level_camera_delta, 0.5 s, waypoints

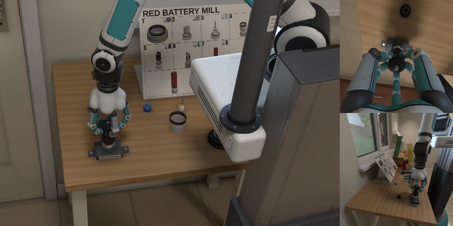R -94 1039 1053, 0 100 0, 88 0 -48, 36, tips 0 -24 147, 24 -8 146, 15 22 147, -16 22 146, -25 -8 146. Base. Camera 1149, 6 68 73, 100 -8 0

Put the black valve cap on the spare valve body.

R500512501500500501486t500511495i486506493m491486493r509486493l513506493 B501500500
